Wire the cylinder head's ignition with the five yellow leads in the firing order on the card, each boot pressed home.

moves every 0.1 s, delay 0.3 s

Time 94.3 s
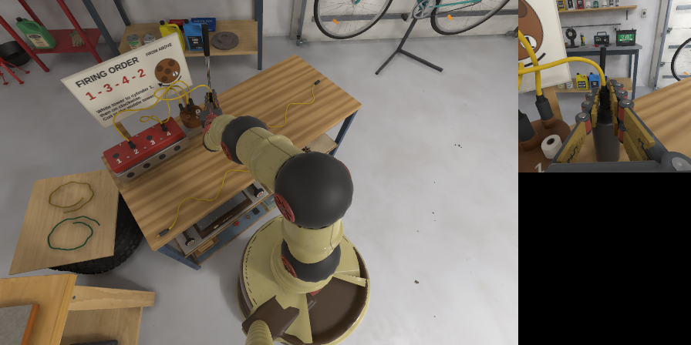C562 R448696453486512598599500514019e495608327

hold
R502497495
R503495487
R502492473498502501500
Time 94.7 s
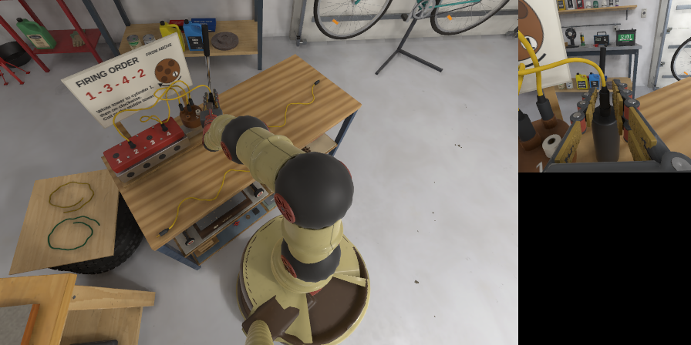C562 R448696453486512598599500514026e494608327

R499489459494505502500
R494488447491508503500
R489489441489510505500
R484492440489510506500
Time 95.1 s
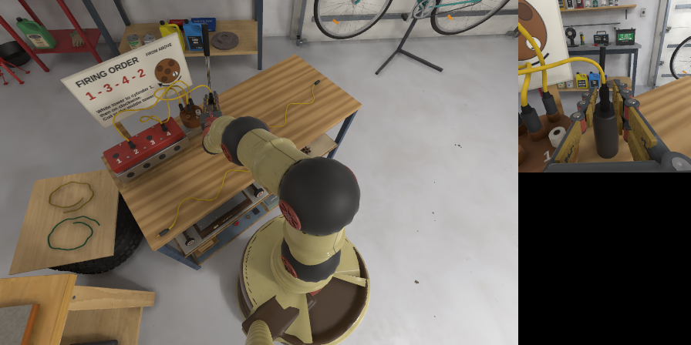C562 R448695445488514598599501512026e495601320

R482493441489510506500
R481494442488509507500
R481494441487509508500
R481495440486509509500
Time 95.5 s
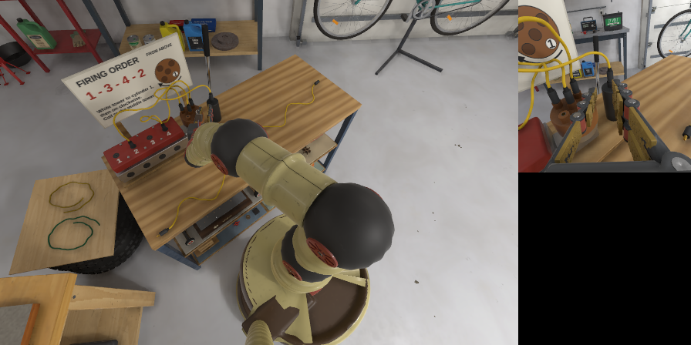C562 R442690417500530595599510497026e491588307

R481496440485509510500
R481499441484509510500
R481504441483509510500
R480509440481509509500
